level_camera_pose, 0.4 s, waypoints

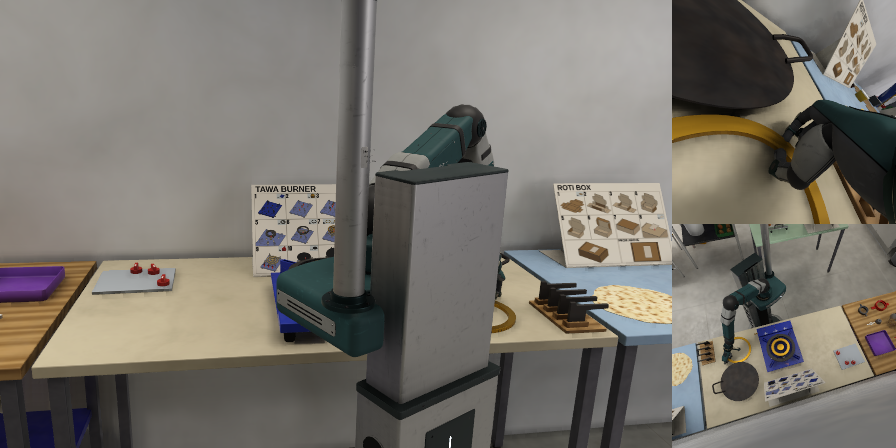R 460 647 1563, 0 100 1, 65 -1 76, 5, tips 18 32 107, 19 60 109, 6 45 62. Base. Camera 1464, 1 26 97, 100 -3 0
R615662641500600501565499576005t500500500i500500500m500500500 B500500500

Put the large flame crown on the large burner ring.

R615661635501600501567499574000t503520488i503480487
